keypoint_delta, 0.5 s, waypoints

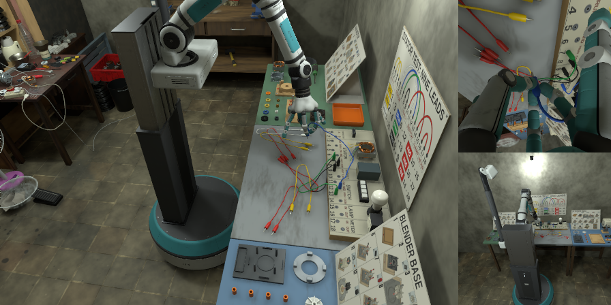R 261 871 1111, 13 93 -35, 34 -37 -87, 8, tips 0 -9 142, 100 -33 140, 10 10 144, -9 9 144, -91 -30 145. Base. Camera 1017, -5 66 75, 100 7 0

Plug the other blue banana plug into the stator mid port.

R609532474503498494498503507t500514490i501500500m488487490r512487490l500500500 B500500500
